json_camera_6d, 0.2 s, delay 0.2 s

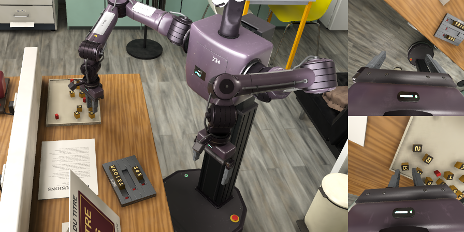R -354 -37 1787, -10 76 64, -68 -52 52, 33. L 109 157 1241, -10 76 64, -67 -53 53, 110. Base. Camera 2029, 10 -76 -64
{"right": {"position": [-0.354, -0.037, 1.787], "rotation": [-0.728, 0.380, -0.570, -0.678, -0.523, 0.517], "gripper": 0.033}, "left": {"position": [0.109, 0.157, 1.241], "rotation": [-0.738, 0.376, -0.560, -0.667, -0.527, 0.526], "gripper": 0.110}, "base": [0.000, 0.000, 0.000]}

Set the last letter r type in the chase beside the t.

{"right": {"position": [-0.355, -0.035, 1.788], "rotation": [-0.734, 0.378, -0.564, -0.672, -0.524, 0.523], "gripper": 0.033}, "left": {"position": [0.110, 0.157, 1.241], "rotation": [-0.738, 0.376, -0.560, -0.667, -0.529, 0.525], "gripper": 0.110}, "base": [0.000, 0.000, 0.000]}
